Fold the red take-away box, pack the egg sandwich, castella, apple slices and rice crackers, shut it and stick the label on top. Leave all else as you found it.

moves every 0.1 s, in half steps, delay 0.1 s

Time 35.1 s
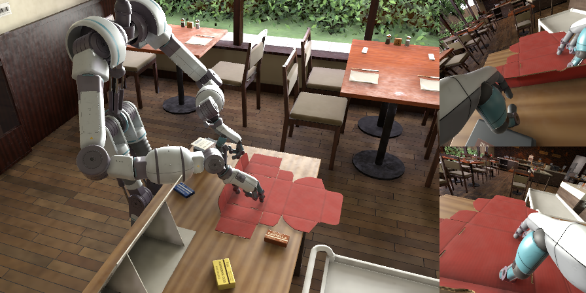C534 R526778571517594530589499454061t524503653i522614655m509554593e381720550 L507774632493597479400494503008t524462633i526421635m508446593e480733760

Rt495499500i499499500
Rt494499500
Lt499501501
R499528506t493499500 L503502498
R499502506 L502502499
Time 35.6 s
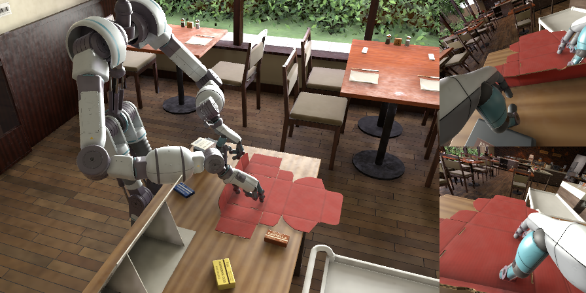C534 R527778571516594530589500454060t524503654i521614655m509554593e381720549 L507774632493597479400493503009t525462634i526420636m508446593e480733759

R494484509t493498499 L500500500t498501500i500501500
R486482511 Li500501499
R481492512t500499499 Lt498501499
R484520508499502498500t504500500 Lt500501499
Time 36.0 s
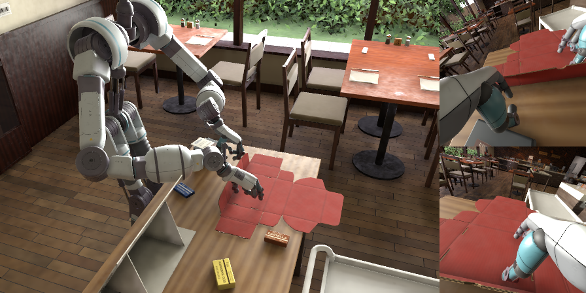C534 R526775572518594529588498453061t517502653i521613655m509554593e378721549 L507774632492597479400493503009t524462634i526420636m508446593e480734760

R494538501 Lt501500500
R502544499t503500500 L497506499
R498542501 Li500501500
R496542505 Lt500501500
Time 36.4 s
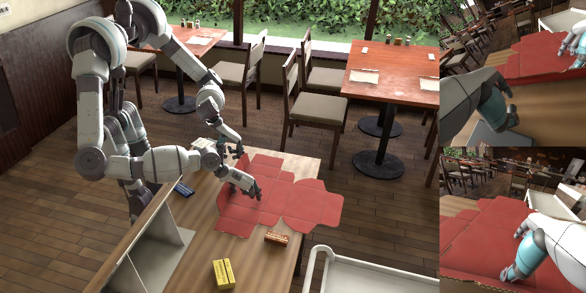C534 R524777573518594529588498452064t522500653i521613655m509554593e377721550 L507773632493597479400494503008t524462633i526421635m508446593e480733760

Rt499504501
Rt499504501 Lt500503500
Lt499503501
Rt498504501i500499500 L508502502500502500500t499507501i499496500
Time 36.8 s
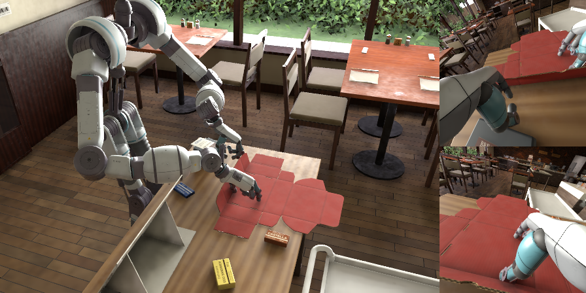C534 R524778573517594530588499453063t523501653i521614655m509554593e378721550 L507774633492597479400493503007t525460632i526422635m508446593e480733760

L524494508499506498500t499512502i499492500
Rt497505501 L541486510499512498500t498516501i498488500
L553482505498518497500t498516499i499487499
Rt496505501 L552484496498520497500t499508499i499489499
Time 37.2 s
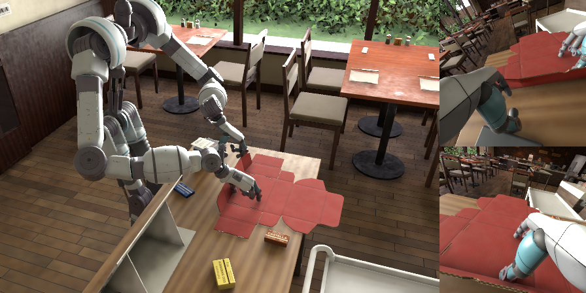C534 R523778573516594530588500453062t523502653i522614654m509554593e378721550 L511772634491597479401493509025t524474634i525412635m508446593e482731762

Ri500497500 L545490493497522495500t500499500e526470519
Rt496505500 L537496491497522495500t501495500e523472518
Ri500497501 L534498490497522495500i500499500
L533498482498520497500t500498500i500501501
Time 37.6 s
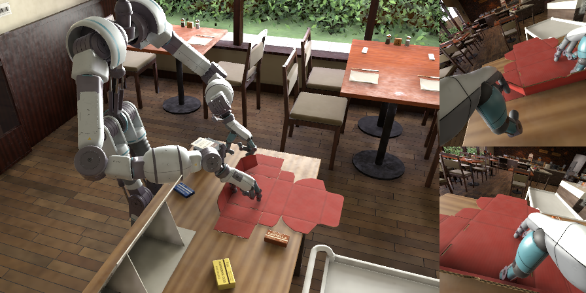C534 R524778573516594530588500453062t523501654i521614654m509554593e378721550 L519770633492597479403497524030t524475633i524404634m508446593e487725766

Rt495506500 L533498465i500502501
L529502451i500503501
Ri500496500 L519512448i500503500
L507516451t500497500i500504500
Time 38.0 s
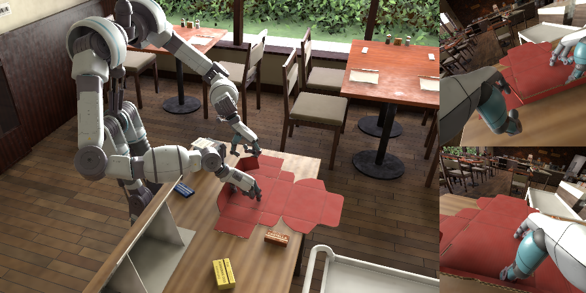C534 R524778573517594530588499453062t522501653i521614655m509554593e378721550 L525770626492597479405498530028t524474633i524407635m508446593e490723762

Rt495507500 L497510457t500494500i501507500e503506460
L493504462t500491500i501509500e505502466
L495502465i501510500
Rt495508501i501495501 L495502470t501504500i501511500
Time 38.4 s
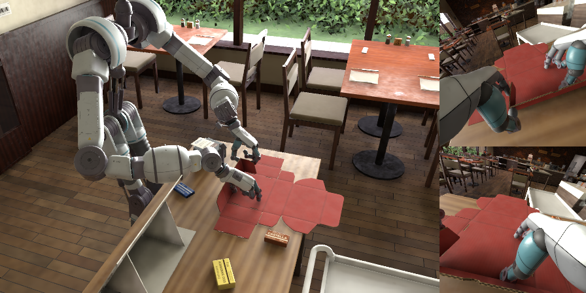C534 R524778573516594530588500453063t522501653i521614654m509554593e378721550 L524771618492597479405498530019t523469634i525415636m508446593e491725754

L496500474t502497497i501504497m500500498
L495500477t503487494i502508494m500501496
Rt494509501 L496502482t503478492i503513492
L496502486t502482494i502511495m500500496
